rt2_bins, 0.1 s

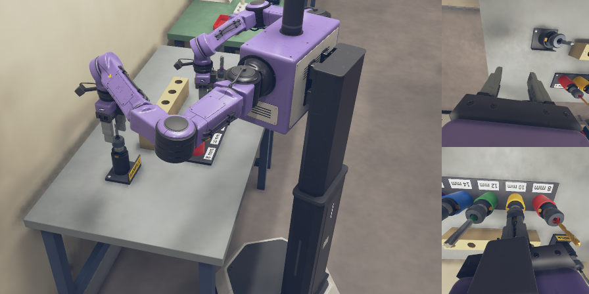R 369 -7 174, 0 0 -100, -53 85 0, 9. L 389 420 273, 0 0 -100, 20 -98 0, 55. Base. Camera -513 1283 1125, 42 -68 -60, -84 -54 1

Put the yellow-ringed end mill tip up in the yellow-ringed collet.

0 128 128 128 128 128 128 122 128 128 128 128 128 128 107 128 128 128
